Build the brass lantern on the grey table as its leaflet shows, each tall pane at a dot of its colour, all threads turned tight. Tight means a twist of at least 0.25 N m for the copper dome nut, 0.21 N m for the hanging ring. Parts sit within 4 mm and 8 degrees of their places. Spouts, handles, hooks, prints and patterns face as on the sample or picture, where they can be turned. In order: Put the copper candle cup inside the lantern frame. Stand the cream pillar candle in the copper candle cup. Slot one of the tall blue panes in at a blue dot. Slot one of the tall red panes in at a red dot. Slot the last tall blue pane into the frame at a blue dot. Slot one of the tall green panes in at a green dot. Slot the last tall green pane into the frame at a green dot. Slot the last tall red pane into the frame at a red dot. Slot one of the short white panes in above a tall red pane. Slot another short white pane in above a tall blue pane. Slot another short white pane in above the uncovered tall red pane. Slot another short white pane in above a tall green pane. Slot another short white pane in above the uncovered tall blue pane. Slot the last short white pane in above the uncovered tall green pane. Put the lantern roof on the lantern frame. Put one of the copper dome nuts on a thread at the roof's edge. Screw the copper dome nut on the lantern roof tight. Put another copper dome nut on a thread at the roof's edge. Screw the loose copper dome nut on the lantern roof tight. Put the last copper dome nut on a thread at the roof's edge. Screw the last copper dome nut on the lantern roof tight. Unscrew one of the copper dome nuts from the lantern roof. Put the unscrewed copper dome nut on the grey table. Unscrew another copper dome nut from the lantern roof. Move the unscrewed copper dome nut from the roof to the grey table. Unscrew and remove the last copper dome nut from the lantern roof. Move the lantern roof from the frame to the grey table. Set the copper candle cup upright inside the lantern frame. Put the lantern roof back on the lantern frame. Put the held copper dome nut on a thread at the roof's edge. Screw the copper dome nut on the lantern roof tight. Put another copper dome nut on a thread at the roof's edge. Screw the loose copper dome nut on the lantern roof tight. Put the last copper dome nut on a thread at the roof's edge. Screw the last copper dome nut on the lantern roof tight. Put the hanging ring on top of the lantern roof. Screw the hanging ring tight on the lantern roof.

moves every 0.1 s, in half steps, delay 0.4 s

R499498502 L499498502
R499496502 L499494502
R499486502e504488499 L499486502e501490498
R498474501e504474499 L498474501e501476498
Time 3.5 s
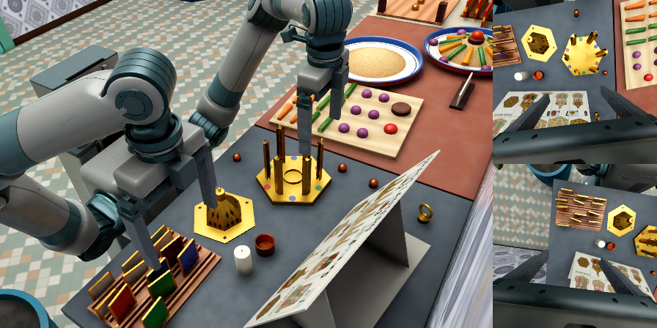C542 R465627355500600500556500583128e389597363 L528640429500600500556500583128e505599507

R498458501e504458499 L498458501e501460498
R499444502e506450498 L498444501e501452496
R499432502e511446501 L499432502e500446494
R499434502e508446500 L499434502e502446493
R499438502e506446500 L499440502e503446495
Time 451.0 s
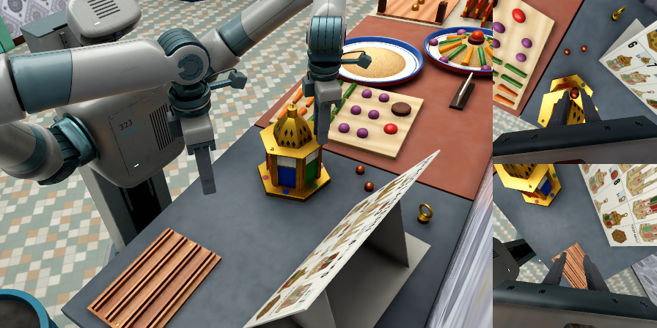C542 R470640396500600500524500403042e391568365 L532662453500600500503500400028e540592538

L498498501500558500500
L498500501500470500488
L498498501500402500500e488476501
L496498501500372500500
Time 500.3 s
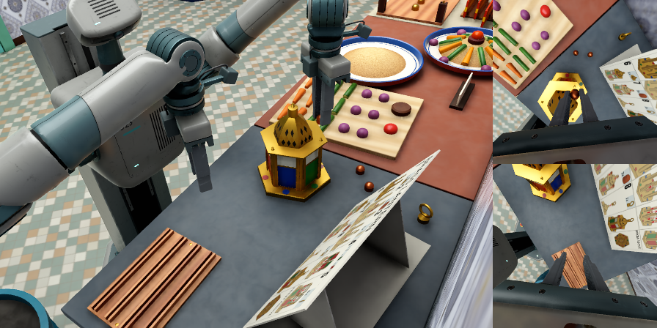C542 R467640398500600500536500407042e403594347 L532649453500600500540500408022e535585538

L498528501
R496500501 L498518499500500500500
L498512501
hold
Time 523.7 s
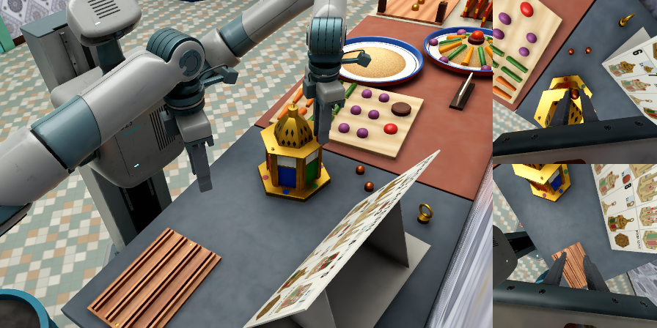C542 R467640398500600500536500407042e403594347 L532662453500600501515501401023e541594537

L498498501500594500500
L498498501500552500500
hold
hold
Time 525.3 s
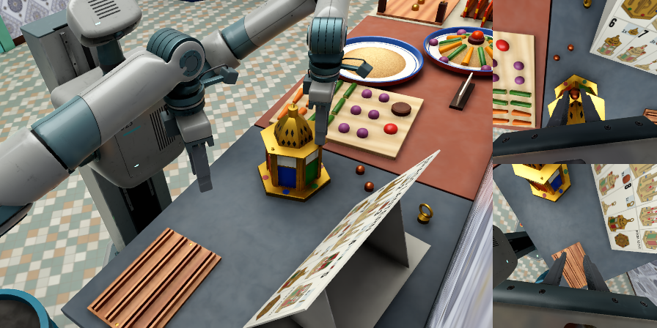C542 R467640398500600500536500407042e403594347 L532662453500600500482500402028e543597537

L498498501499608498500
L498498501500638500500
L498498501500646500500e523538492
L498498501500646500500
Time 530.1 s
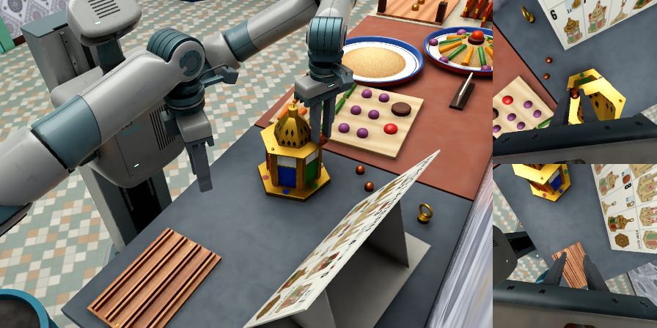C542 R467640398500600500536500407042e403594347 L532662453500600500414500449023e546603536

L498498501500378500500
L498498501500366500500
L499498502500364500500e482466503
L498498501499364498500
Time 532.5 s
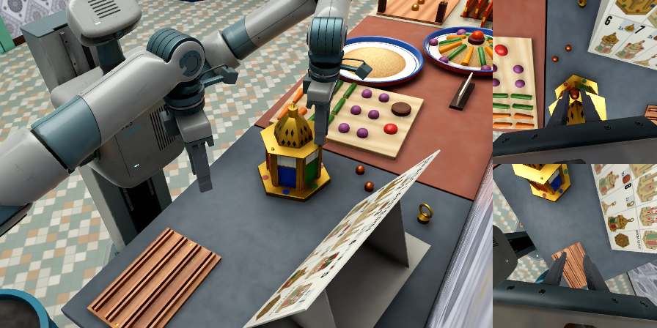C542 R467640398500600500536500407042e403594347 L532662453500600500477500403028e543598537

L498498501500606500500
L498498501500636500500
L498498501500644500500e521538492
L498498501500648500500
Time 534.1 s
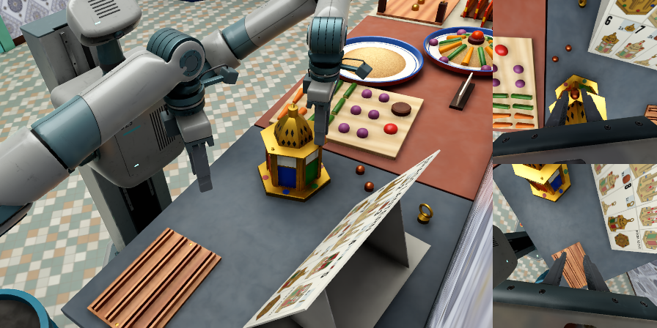C542 R467640398500600500536500407042e403594347 L532662453500600500477500403032e543598537

L498500501500598500500
L498500501500628500500
L498500501500636500500e521534492
L498500501500638500500
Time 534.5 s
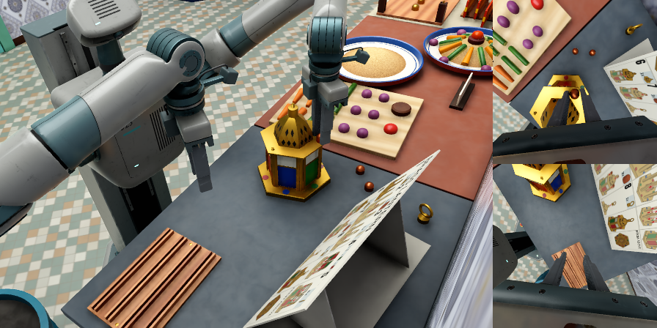C542 R467640398500600500536500407042e403594347 L532662453500600500536500407023e540593537

L498500501500638500500
L498500501500634500500
L498500501500598500500e511522495
hold
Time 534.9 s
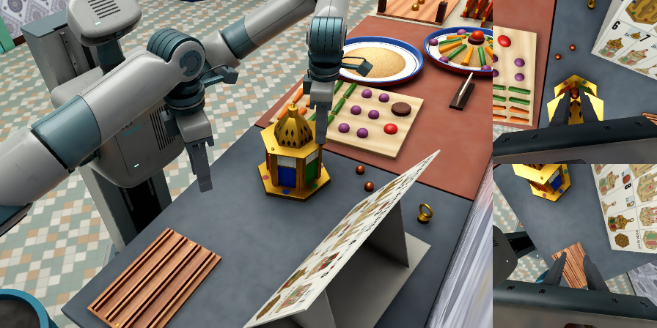C542 R467640398500600500536500407042e403594347 L532662453500600500460500408024e544598537

L498500501500522500500
hold
L498500501500504500504
hold
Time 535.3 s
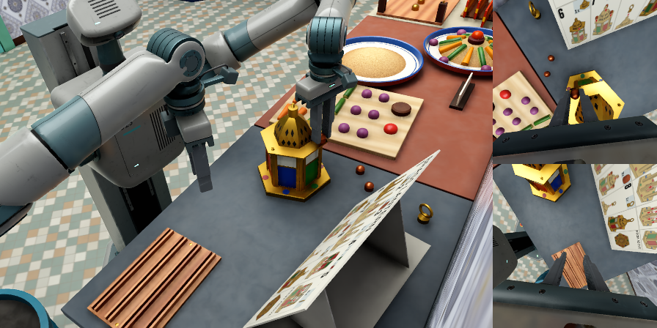C542 R467640398500600500536500407042e403594347 L532662453500600500417500444023e546603536

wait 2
L498500501500458500510
L498500501500412500505
L496496501500374500500
L496496501499368498500e484468502
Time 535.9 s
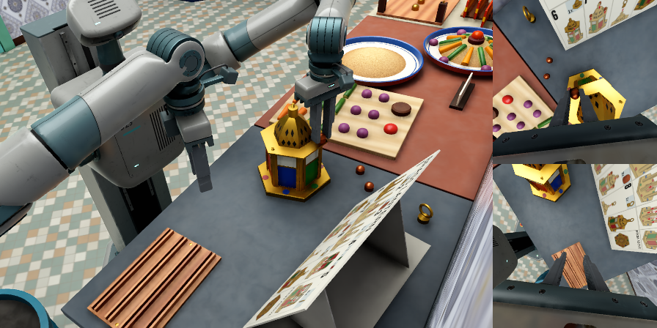C542 R467640398500600500536500407042e403594347 L532662453500600500415500448022e546602536

L496496501499402498500
hold
hold
L500498500500496500500
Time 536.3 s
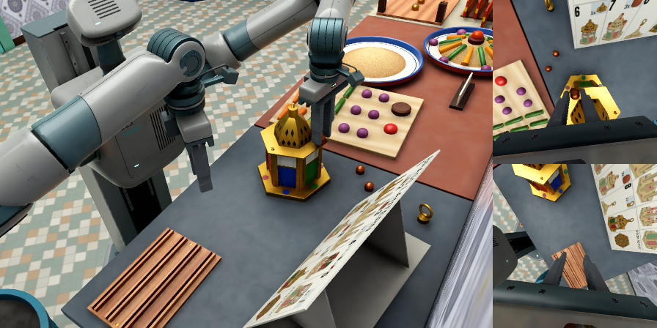C542 R467640398500600500536500407042e403594347 L532662453500600500448500415027e544599537

hold
L498498501500500500485
hold
hold
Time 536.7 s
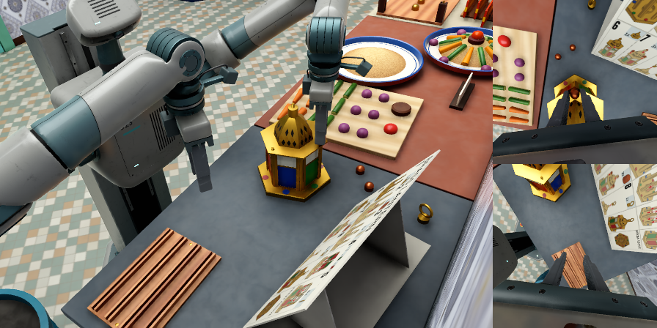C542 R467640398500600500536500407042e403594347 L532662453500600500479500402027e543597537

hold
L496498501500506500500
L496498501500532500500
L496498501500564500500
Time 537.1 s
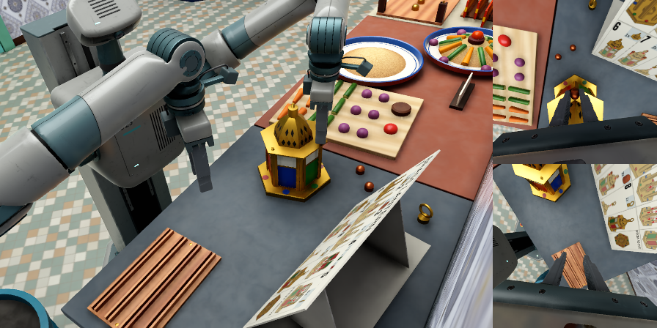C542 R467640398500600500536500407042e403594347 L532662453500600500479500402022e543597537

L496498501500592500500e512522492
L496498501500598500500
L498498501500574500500
hold
L500498500500518500500
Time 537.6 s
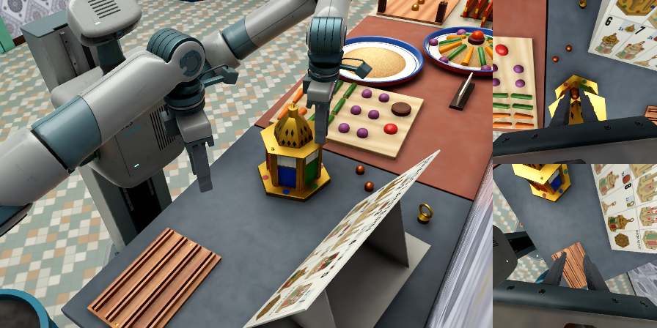C542 R467640398500600500536500407042e403594347 L532662453500600500462500408022e543598537

hold
L498498501
hold
L498498501500504500510
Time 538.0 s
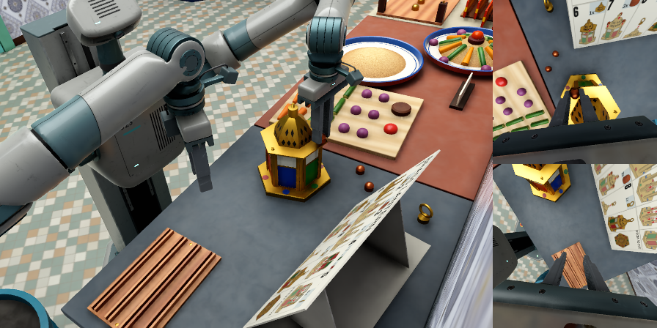C542 R467640398500600500536500407042e403594347 L532662453500600500431500428022e545601537

L498498501500504500506
hold
hold
L498488501
L498470501
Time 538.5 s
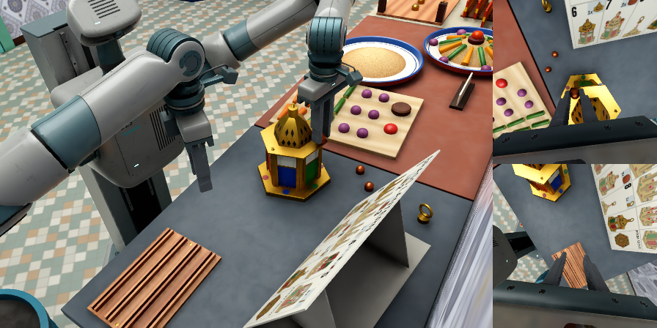C542 R467640398500600500536500407042e403594347 L532662453500600500430500429031e545601536

L507446502500498500512
L523424506500496500500
L549442511500492500500e492486508
L576490518499488498500
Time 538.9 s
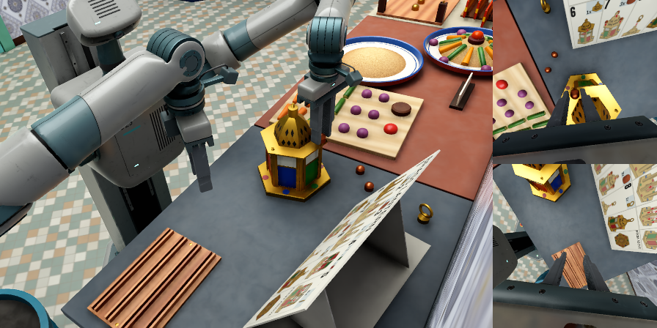C542 R467640398500600500536500407042e403594347 L532662453500600500429500430028e545601536

L592542524500484500500
L599576526500482500500
L592594524500482500500
L580606519499484498500
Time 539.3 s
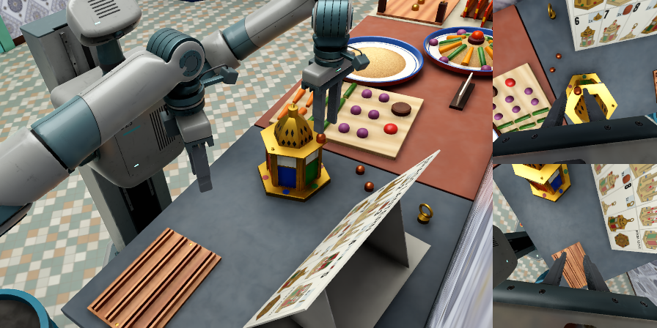C542 R467640398500600500536500407042e403594347 L536652454500600500430500429040e544599537

L560614514501488498500e520556511
L543620511e519554507
L525610508e516548504
L512588505e512538505
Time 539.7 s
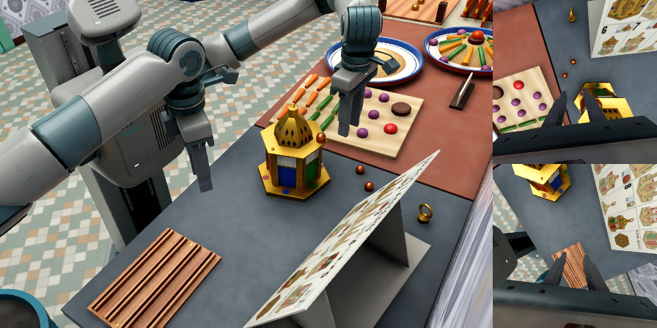C542 R467640398500600500536500407042e403594347 L551662457499600500437499422040e546606541

L502558501
hold
L498510499
hold
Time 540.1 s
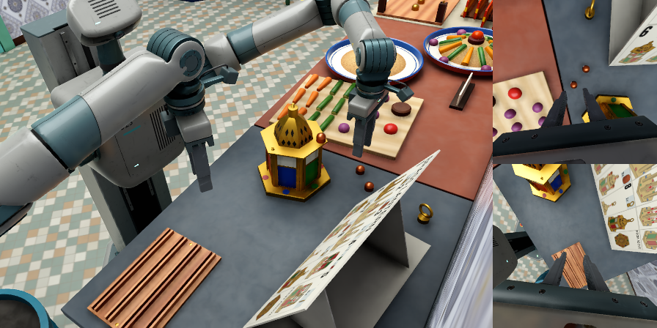C542 R467640398500600500536500407042e403594347 L560681460500600501441500419040e550615543

L498498501
hold
hold
hold
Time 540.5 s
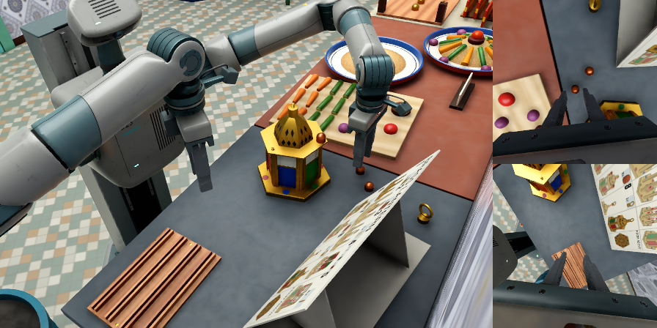C542 R467640398500600500536500407042e403594347 L561689460500600501441501419040e550618544

hold
L498496501
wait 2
L498514499498500501500
L498532499
L498546499
L498546501
L498532499
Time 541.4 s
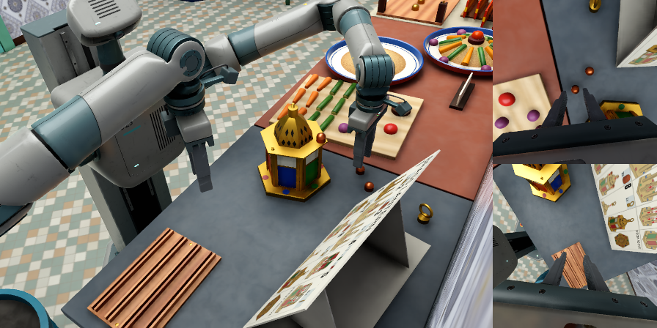C542 R467640398500600500536500407042e403594347 L561689460500600501441501419040e550618544

hold
hold
hold
L498498501499500498460
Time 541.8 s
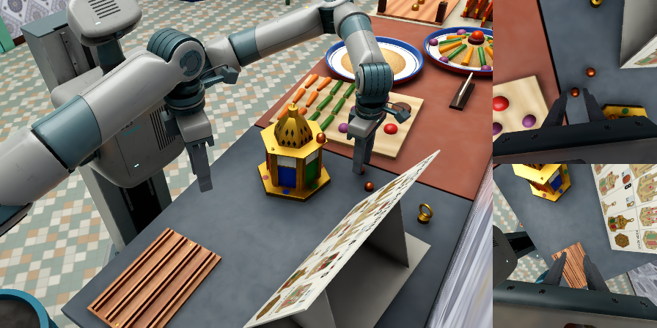C542 R467640398500600500536500407042e403594347 L561696460500600500441500419040e551622544

hold
hold
hold
hold
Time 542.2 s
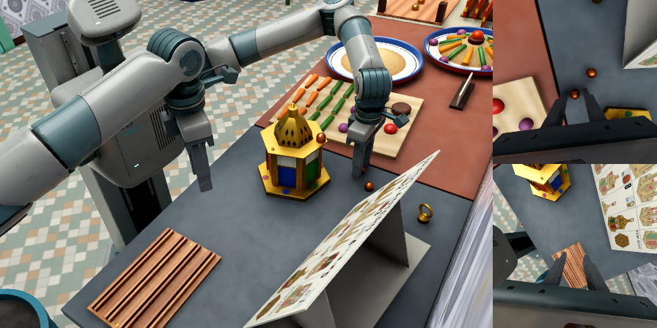C542 R467640398500600500536500407042e403594347 L561697459500600500441500419040e552622544

hold
hold
hold
hold
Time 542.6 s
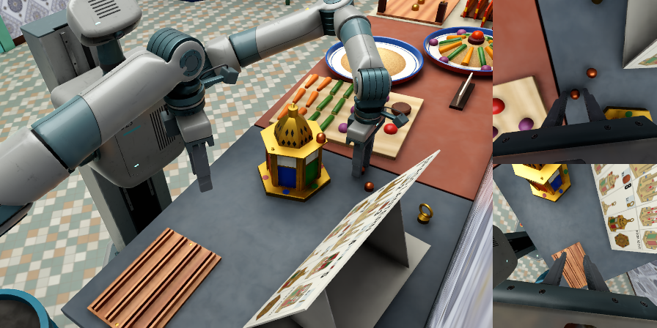C542 R467640398500600500536500407042e403594347 L561697460500600500441500419029e551622544

hold
L496480501
L496458501
L494422502
L490396503e487454497
L481378505e483446499
L471370508e481444499
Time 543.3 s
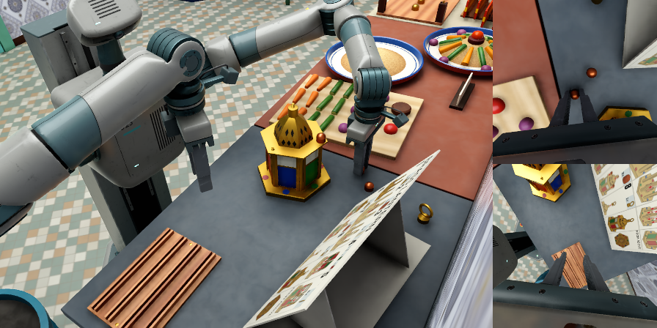C542 R467640398500600500536500407042e403594347 L561696460500600500441500419022e551622544

L458372512e480448504
L445378518e477446507
L427390523e477448513
L411404529e476452517
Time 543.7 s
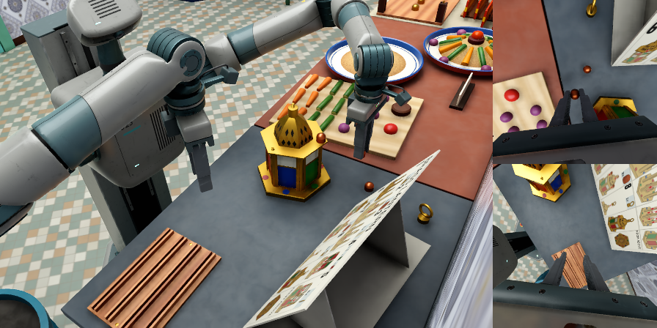C542 R467640398500600500536500407042e403594347 L559677460500600499441500419022e549613545

L395422534e477460521
L386436538e475464524
L380448540e475468524
L377454541e475466522
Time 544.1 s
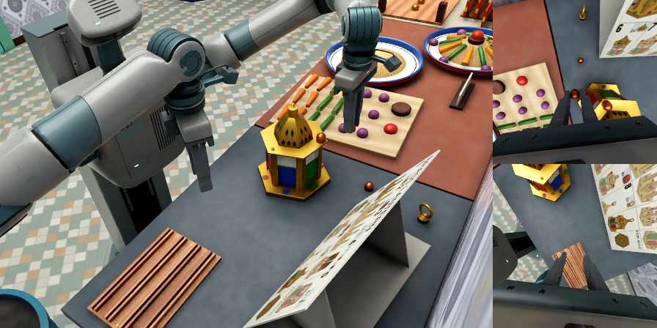C542 R467640398500600500536500407042e403594347 L550660463501600499441500419022e546607547

L377462541e476468519
L382470539501500504500e478468517
L405490531
L433506521
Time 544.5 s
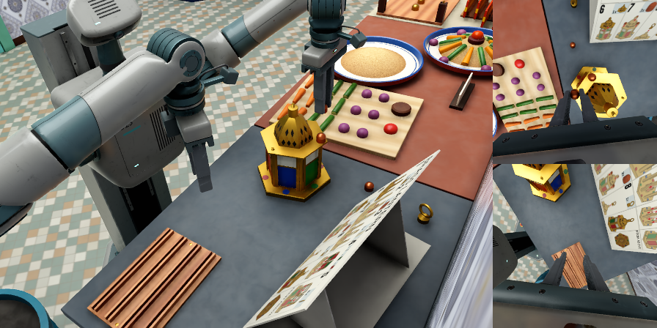C542 R467640398500600500536500407042e403594347 L532650469501600499441500419022e541600551

L463512510
hold
hold
hold
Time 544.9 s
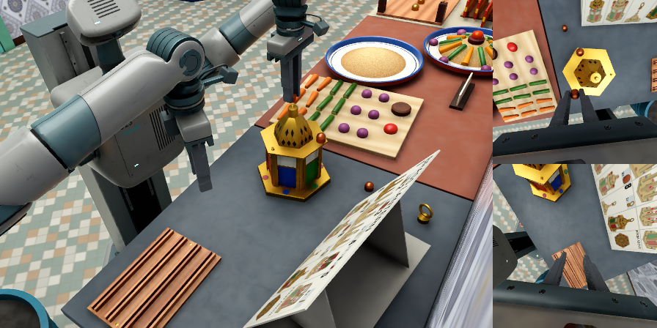C542 R467640398500600500536500407042e403594347 L513646475500600500441500419022e537594555

hold
L498512499
L498530499499502498500
L498550501
L498560501
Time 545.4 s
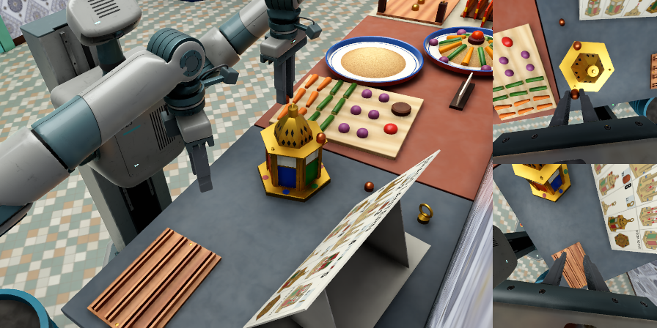C542 R467640398500600500536500407042e403594347 L512647476499600500441500419022e537595555

L496554501
L496540501
L496528501
L498520501
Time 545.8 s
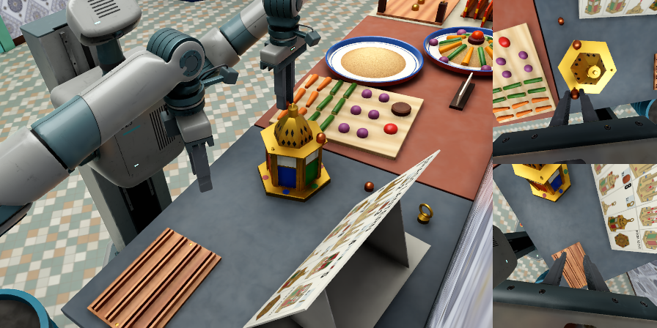C542 R467640398500600500536500407042e403594347 L512653476500600500441500420022e538596555

L498512501
hold
hold
hold
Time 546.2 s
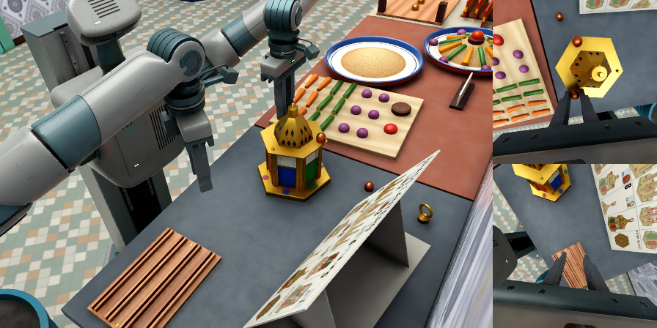C542 R467640398500600500536500407042e403594347 L512660476500600500440500420022e540600555

hold
hold
L498500501500500500504
L498502501
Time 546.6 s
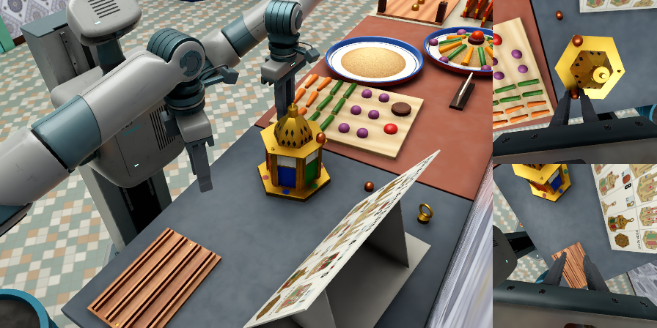C542 R467640398500600500536500407042e403594347 L512661476500600500440500420022e540601555

hold
L498502501500506500500
L498502501500540500500e503506495
L498502501500580500500
L498502501500610500500
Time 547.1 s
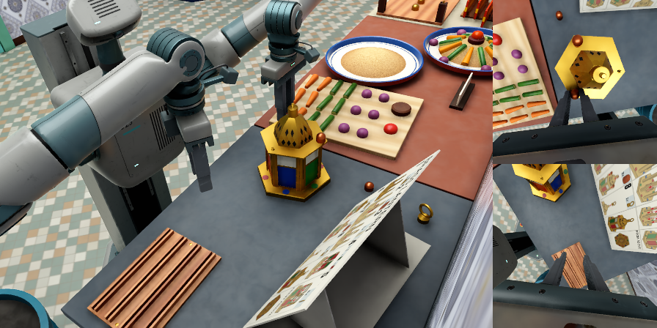C542 R467640398500600500536500407042e403594347 L512661476500600500440500420022e540601555

L498502501500622500500e518530489
L498502501500626500500
L498502501500628500500e515526487
L498502501500628500500
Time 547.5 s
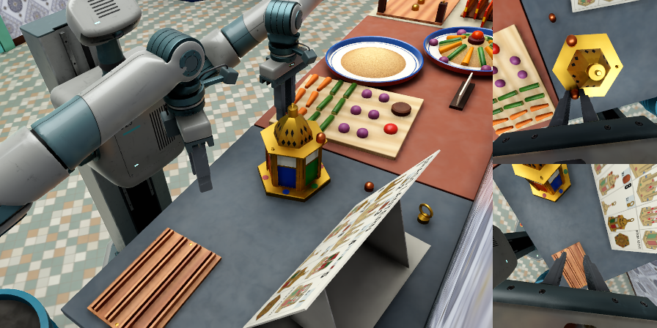C542 R467640398500600500536500407042e403594347 L512661476500600500427500431022e541601555

L498502501500616500500
L498502501500546500500
L498502501500464500510e496492501
L498502501500400500505
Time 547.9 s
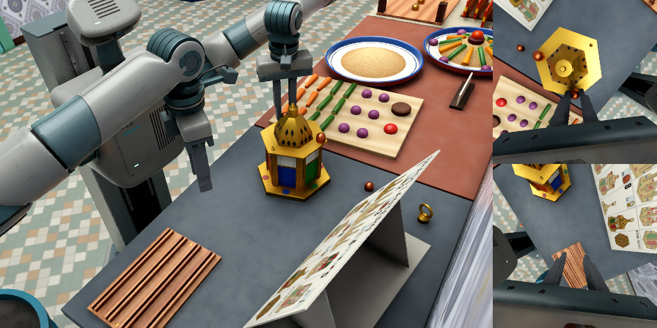C542 R467640398500600500536500407042e403594347 L512661476500600500400500503022e544607553

L498502501500372500500
L498502501500364500500e484472509
L498502501500362500500
L496498501500364500500
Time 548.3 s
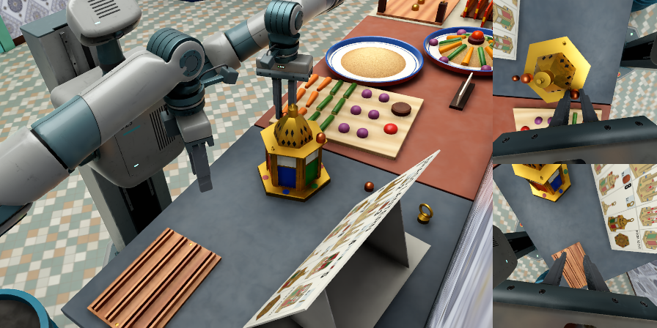C542 R467640398500600500536500407042e403594347 L512661476500600500405500530022e545608552

L496498501500378500500e482472503
L496498501500452500500
L498498501499540498488
L498498499500608500500e516522489
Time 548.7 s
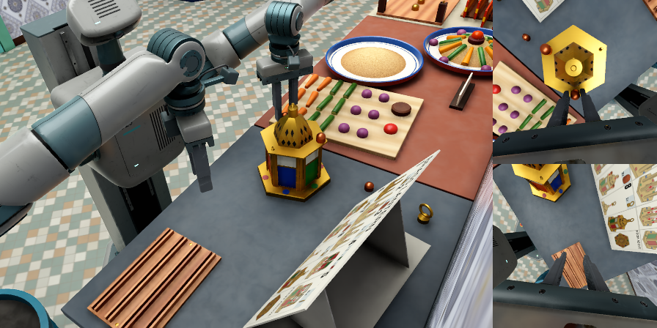C542 R467640398500600500536500407042e403594347 L512662476500600500409500458027e542604554

L498498499500638500500
L498498499500646500500
L498498499500648500500e519532486
L498498499500646500504
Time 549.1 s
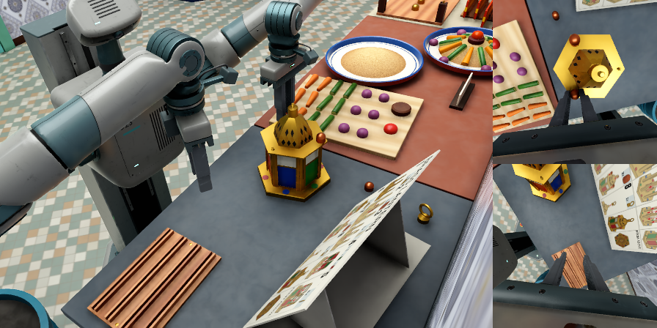C542 R467640398500600500536500407042e403594347 L512662476500600500432500427023e541601555

L498498499498630501500
L498498499498554501500e506512498
L498498499500464500510
L498498499500394500505
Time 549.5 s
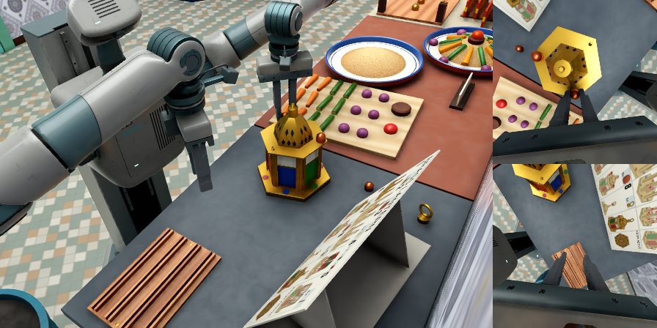C542 R467640398500600500536500407042e403594347 L512662476500600500400500498023e544606553

L496498501500364500500e484472511
L498498501500356500500
L498498501499354498500
L498498501499354498500e482468509
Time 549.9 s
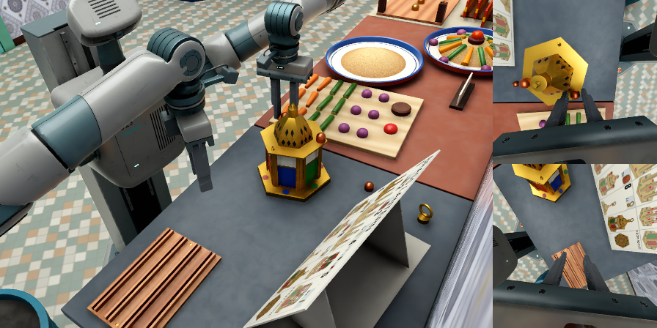C542 R467640398500600500536500407042e403594347 L512662476500600500408500539033e545609552

L498498501499368498500
L496498501500446500500
L496498501500536500488e505506496
L498498501500606500500
